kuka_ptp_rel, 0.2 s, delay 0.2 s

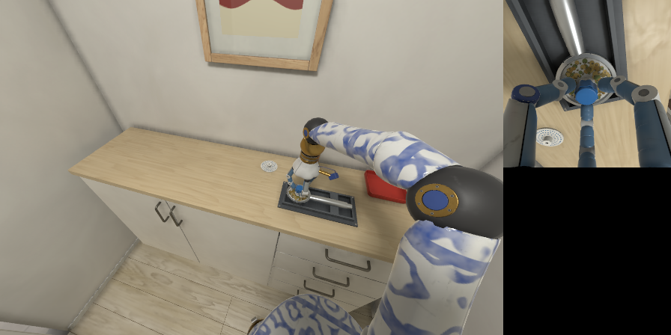R joints -2 33 42 87 -22 69 -101, 486 250 61, -1 0 -100, -84 54 0, 33, tips 0 -25 146, 21 12 146, -21 12 146. Torso joints 467. Base. Camera 12 192 596, 63 36 -69, 49 -87 0

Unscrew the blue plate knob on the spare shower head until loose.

PTP_REL {A1 -3.56, A2 -1.15, A3 -5.26, A4 0.10, A5 2.80, A6 -0.78, A7 21.70}
GRIP(36.5)
